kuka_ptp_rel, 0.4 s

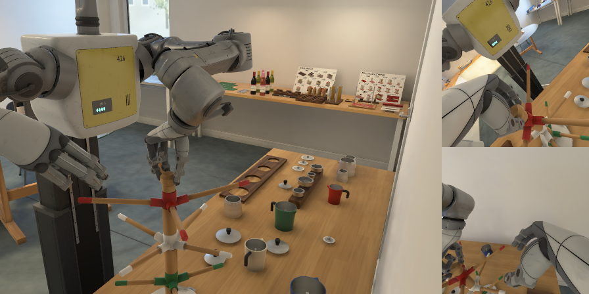R joints -20 80 30 111 -70 56 -155, 465 -400 492, 5 64 -77, 100 -9 -1, 58, tips 13 14 134, 26 88 136, 7 88 135, -11 43 71. L joints 99 8 -75 76 132 -97 -104, 460 -164 394, 0 -1 -100, 98 -22 0, 28, tips 15 -27 134, 27 -68 134, 6 -73 135, -11 -47 60. Torso joints 903. Base. Camera 905 -745 727, -45 83 -34, 87 48 2

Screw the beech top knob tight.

R: PTP_REL {A1 -0.17, A2 0.07, A3 0.37, A4 0.27, A5 -0.06, A6 0.05, A7 0.30}
R: GRIP(58.4)
L: PTP_REL {A1 5.98, A2 -4.75, A3 -5.23, A4 -0.67, A5 -3.06, A6 -8.44, A7 -26.86}
L: GRIP(13.0)
L: SET_thumb({thumb_x -0.9, thumb_y 0.6, thumb_z -0.2})
SET_torso({t1 -0.8})
